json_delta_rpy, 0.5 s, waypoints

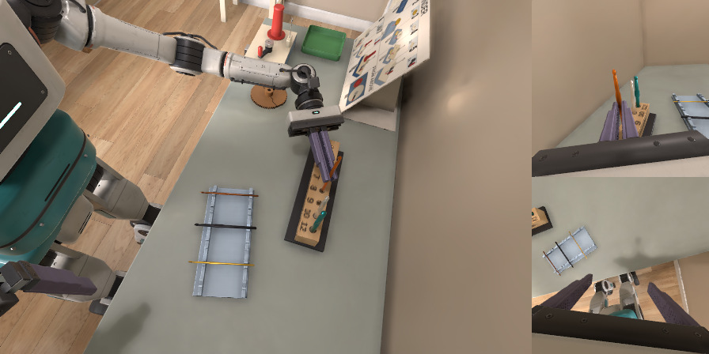R 280 -221 254, 4 9 -99, -52 -85 -10, 128. L 659 174 129, 40 -88 -24, -91 -42 0, 7. Base. Camera 542 -174 678, -4 49 -87, 98 20 7

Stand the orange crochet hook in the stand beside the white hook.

{"right": {"position": {"x": -0.1, "y": 0.3, "z": 0.1}}, "left": {"position": {"x": -0.8, "y": 0.3, "z": -11.4}, "grip": 0.00}, "base": {"forward": -0.1, "left": 0.0, "turn_left": 0.0}}
